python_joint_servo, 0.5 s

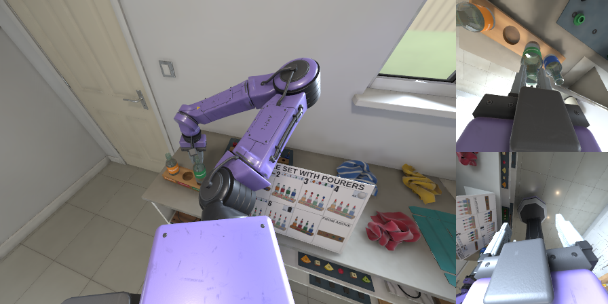R joints 143 19 59 83 103 110 -166, 483 -73 433, 0 0 -100, 0 -100 0, 94. L joints 130 30 -106 134 89 -74 -58, -37 529 207, 0 0 -100, 100 -8 0, 26. Torso joints 825. Base. Head 85 46. Camera 57 81 703, 6 69 -72, 100 -9 0
right.servo_j([2.488, 0.333, 1.038, 1.444, 1.804, 1.925, -2.890])
right.gripper.move(0.094)
left.servo_j([2.266, 0.529, -1.848, 2.334, 1.550, -1.294, -1.004])
left.gripper.move(0.026)
torso.move(0.825)
base.move(0.000, 0.000, 0.000)
head.move(1.483, 0.799)

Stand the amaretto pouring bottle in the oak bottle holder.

left.servo_j([2.272, 0.555, -1.810, 2.333, 1.572, -1.249, -1.035])
left.gripper.move(0.015)
head.move(1.481, 0.798)
